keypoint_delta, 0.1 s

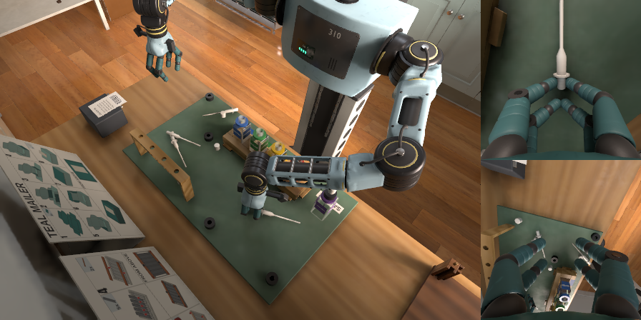R -235 634 784, 0 100 0, 51 0 86, 42, tips 18 -29 131, 19 29 131, -19 30 131, -19 -30 130. L 44 832 391, 0 100 0, -29 0 -96, 9, tips 18 13 131, 19 -12 131, -19 -7 130, -19 7 130. Base. Camera 1659, 0 83 56, 100 -1 0

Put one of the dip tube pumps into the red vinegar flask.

R500500500502500503498500496t500499500i500500500m500501500r500500500 L502489500499500508495500491t500497499i500504498m500503498r500497498 B500500500
